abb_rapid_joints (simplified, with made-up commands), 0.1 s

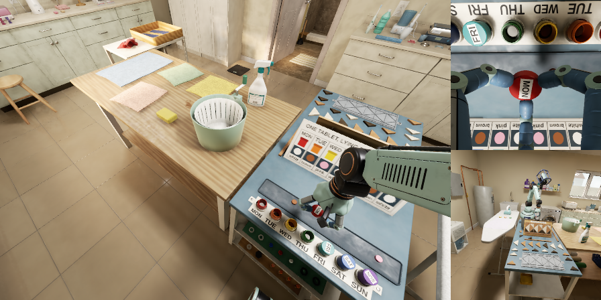R joints -21 12 116 -6 43 -33, 369 141 118, 0 -1 -100, 54 84 -1, 33, tips 0 -25 132, 21 12 131, -21 13 131. Torso joints 202. Base. Camera 38 256 665, 51 38 -77, 60 -80 0
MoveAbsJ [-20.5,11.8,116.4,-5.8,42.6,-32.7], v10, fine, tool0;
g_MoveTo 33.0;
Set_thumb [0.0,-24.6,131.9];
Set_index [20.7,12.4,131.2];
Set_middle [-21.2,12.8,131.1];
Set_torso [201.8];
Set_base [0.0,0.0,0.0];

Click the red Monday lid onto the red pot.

MoveAbsJ [-28.2,15.8,113.5,-6.8,42.0,-24.3], v400, fine, tool0;
g_MoveTo 18.1;
Set_thumb [0.0,-8.7,121.9];
Set_index [-0.8,0.6,115.2];
Set_middle [0.9,0.6,115.1];
Set_base [-0.1,0.0,0.0];
